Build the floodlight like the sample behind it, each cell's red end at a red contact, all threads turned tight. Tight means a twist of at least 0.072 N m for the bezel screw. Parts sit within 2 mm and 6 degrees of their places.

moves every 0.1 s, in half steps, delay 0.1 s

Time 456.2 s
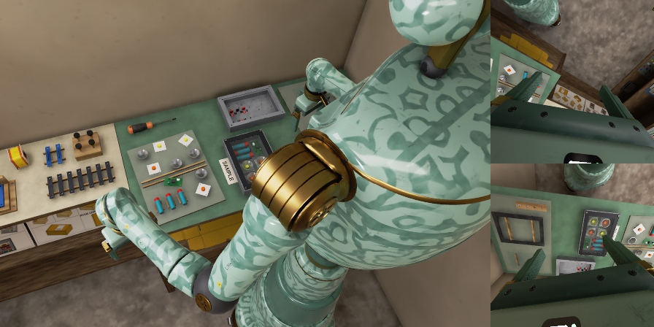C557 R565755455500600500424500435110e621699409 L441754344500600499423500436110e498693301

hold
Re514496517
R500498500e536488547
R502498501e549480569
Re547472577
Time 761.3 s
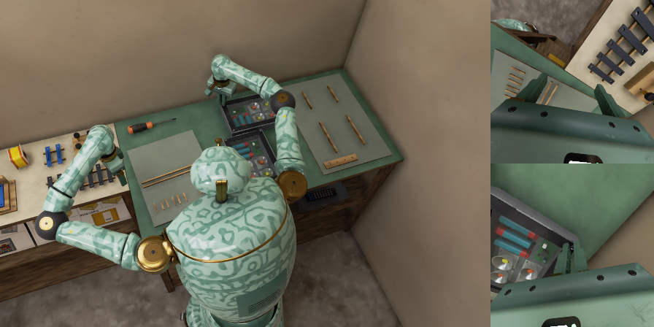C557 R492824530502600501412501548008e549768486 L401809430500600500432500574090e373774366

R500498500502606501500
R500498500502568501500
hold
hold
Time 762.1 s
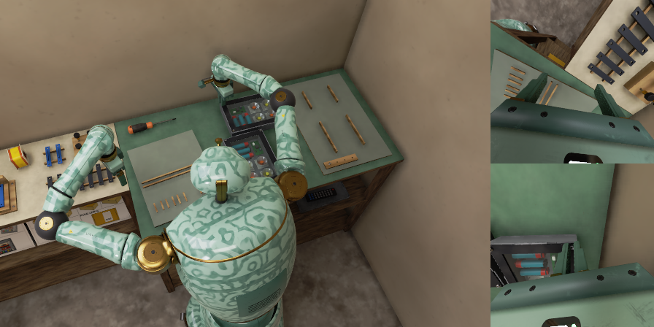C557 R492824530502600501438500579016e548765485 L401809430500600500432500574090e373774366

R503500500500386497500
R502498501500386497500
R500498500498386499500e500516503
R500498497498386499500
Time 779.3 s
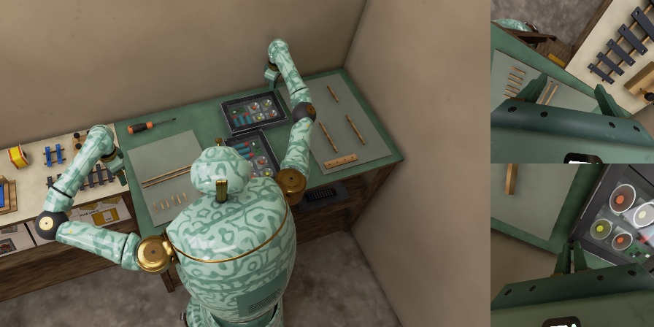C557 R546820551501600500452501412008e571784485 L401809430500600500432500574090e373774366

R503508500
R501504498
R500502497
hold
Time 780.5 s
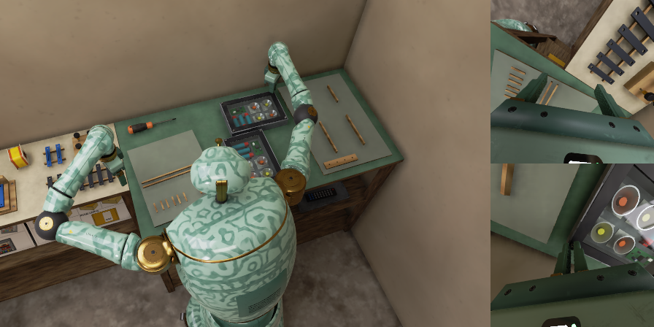C557 R547822550501600501453501412008e573786485 L401808429500600500432500574090e373774366

hold
hold
hold
hold
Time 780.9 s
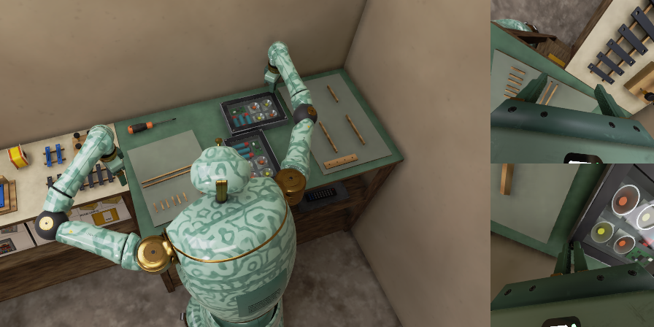C557 R546822551501600500453501412008e572786485 L401809430500600500432500574090e373774366

hold
R501500498
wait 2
R500502500
hold
R503502500
R504502498
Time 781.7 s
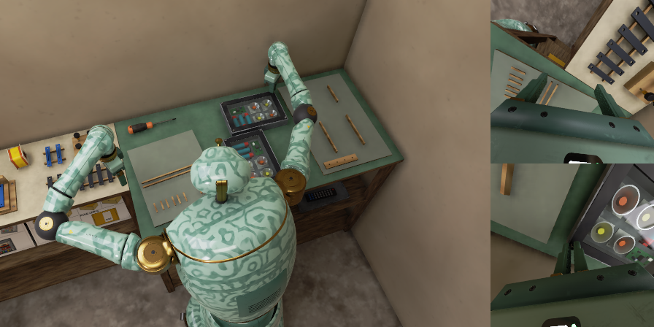C557 R546822551501600500453501412008e572786485 L401808429500600500432500574090e373774366

R503502497
R500502497
hold
R497502500
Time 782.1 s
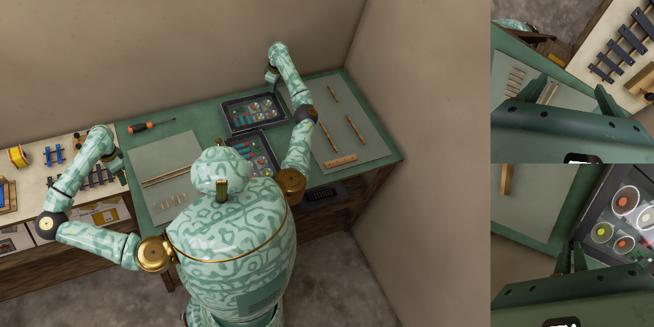C557 R547822550501600500453501412008e573786485 L401809430500600500432500574090e373774366

hold
R496502502
R500498500
R501498498500500500500
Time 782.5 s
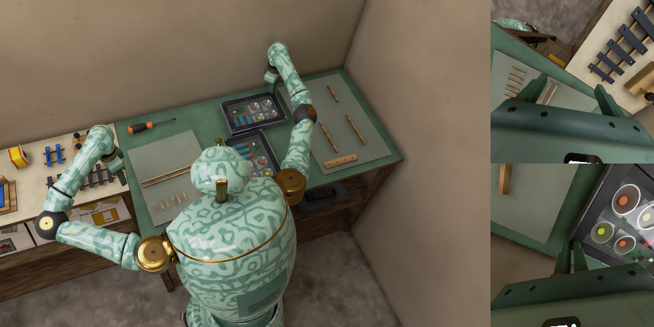C557 R546823551502600500453501412008e572786485 L401809430500600500433500574090e373774366

R503500500
R501502498
R500502500
R500502500
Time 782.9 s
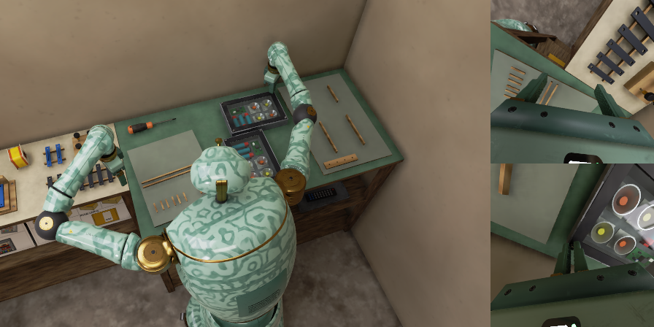C557 R546823551502600500453501412008e572786485 L401809430500600500432500574090e373774366

R500502500
R501502498
R501502498
hold
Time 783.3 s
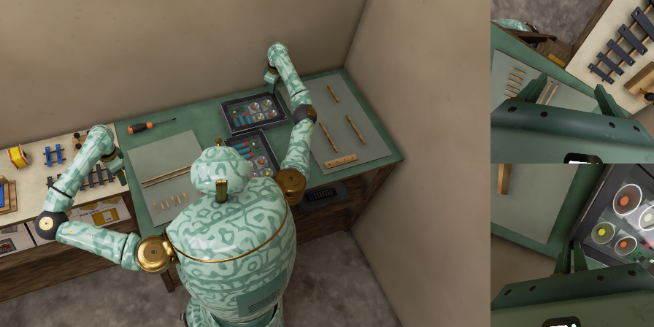C557 R546824551502600500453500412008e572786485 L401809430500600500432500574090e373774366

R501504498
hold
R501506498
hold
R500504500
hold
R500500500
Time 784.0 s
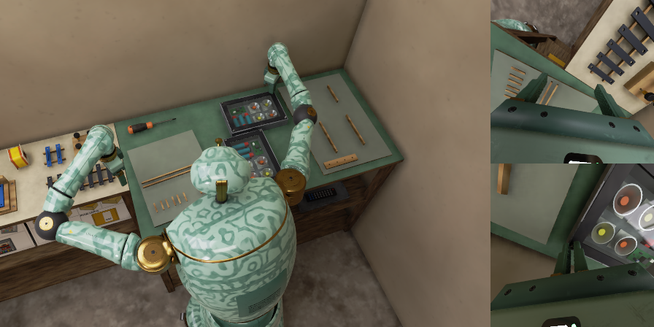C557 R546824551501600500453501412008e572786485 L401809429500600500432500574090e373774366

hold
hold
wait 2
R500500500502548501500
R500500500502598501500
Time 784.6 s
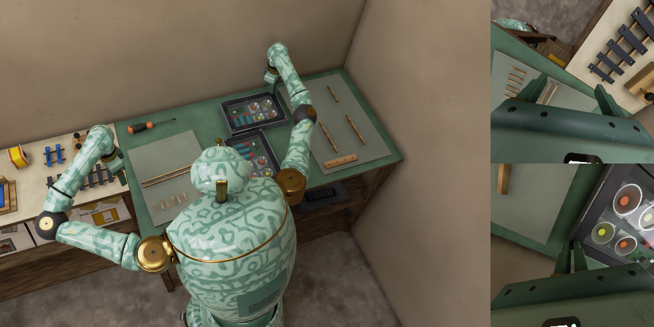C557 R546824551502600500453500412008e572786485 L401808429500600500432500574090e373774366

R500500500500620500500
R501500498500620500500
R501500498501622498500
R500500500501622498500
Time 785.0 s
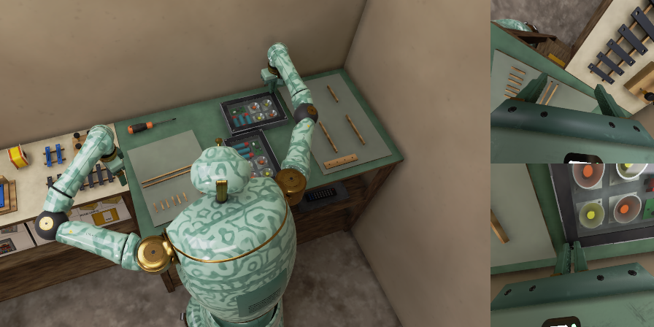C557 R546824551501600500405501470008e573784485 L401809430500600500432500574090e373774366

R500500500500622500500
R500502500500622500500
R500502500500620500500
R498502499500620500500
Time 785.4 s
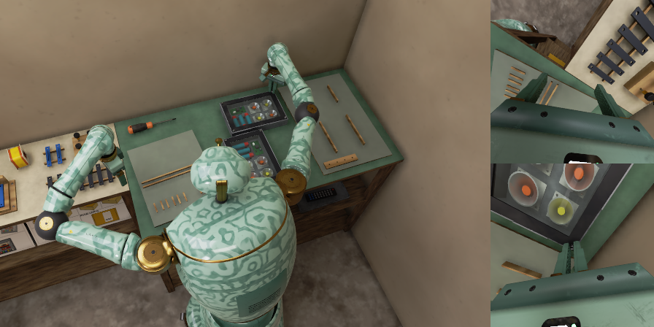C557 R547824551502600500416502555008e573782485 L401808429500600500432500574090e373774366

R498502499501622498500
R498502499501614498500
R500502500500572500500
R500502500500528500500
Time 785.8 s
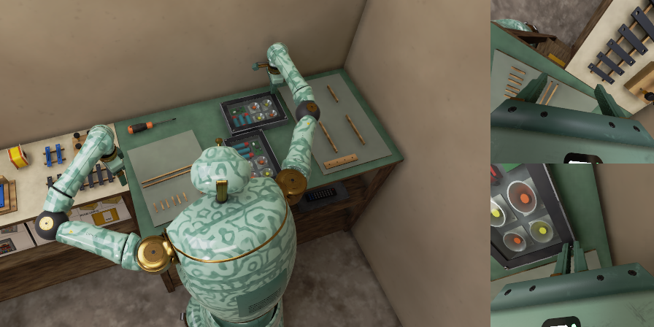C557 R547824551502600500487501599008e573780485 L401808430500600500433500574090e373774366

hold
hold
R500500500500500500500
hold
hold
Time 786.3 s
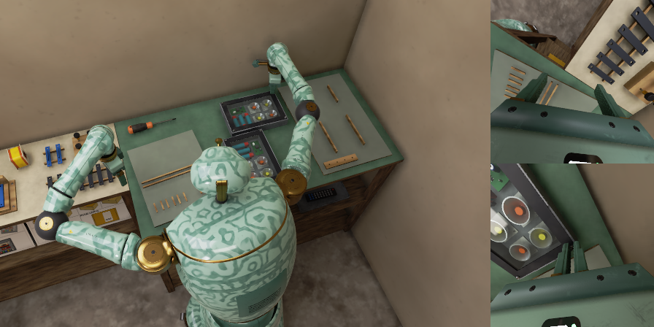C557 R547824551503600499500501600008e573779485 L401809429500600500432500574090e373774366

hold
R500498500500500500500
hold
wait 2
R500500500502492501510
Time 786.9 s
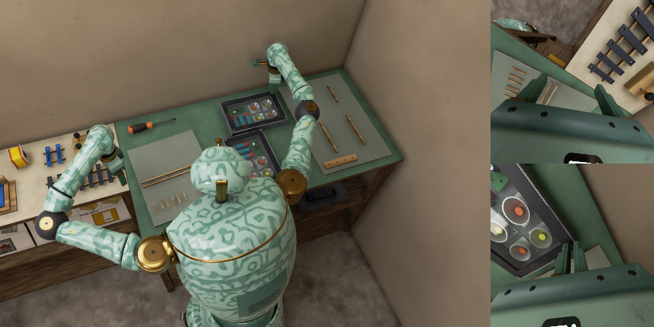C557 R547824551503600499500501600008e573779485 L401808430500600500432500574090e373774366

R500500500502452501508
R500500500500412503500
R501500498499390502500
R501500498500386500500
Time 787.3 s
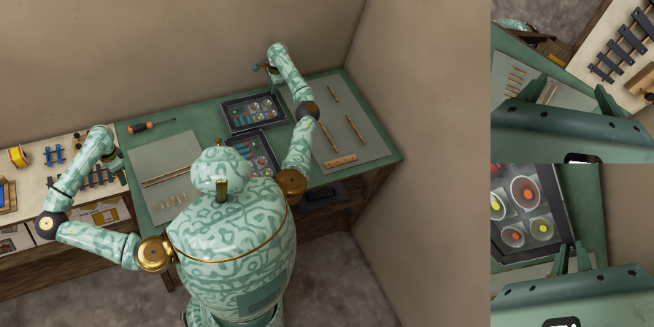C557 R546824551502600499459501591016e573781485 L401809430500600500432500574090e373774366

R500500500500386500500
R501500498500388500500
R500500497500388500500
R501500498500386500500
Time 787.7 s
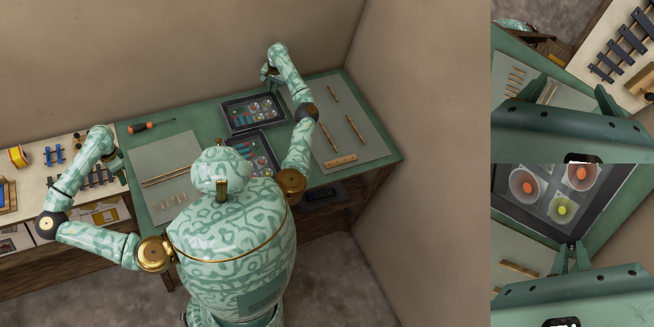C557 R546824551502600500405502532016e573783485 L401809430500600500432500574090e373774366

R501500498500386500500
R500500497498386499500
R500500497498386499500
R501500498500388500500
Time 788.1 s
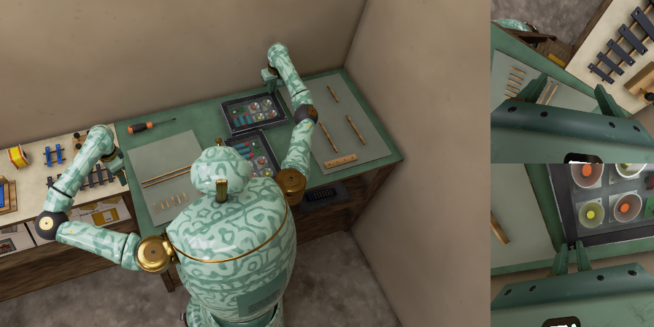C557 R546824551502600500412502452016e573786485 L401809430500600500432500574090e373774366

R501500498500388500500
R501500498500386500500
R501500498498386499500
R501500498498388499500
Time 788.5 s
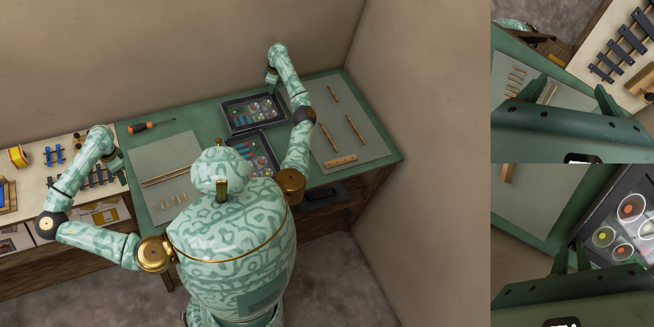C557 R546824551501600500475501403016e572788485 L401809430500600500432500574090e373774366

R500500500500386500500
R500500500499386502500
R501500498500388500500
R501500498500402500492
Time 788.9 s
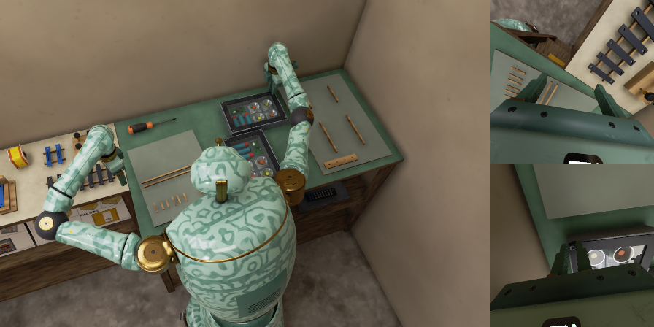C557 R546824551501600499553499416016e570790486 L401809430500600500432500574090e373774366

R500500500500478500500
R498500499500560500500
R500500500500604500500
R500500500500614500500
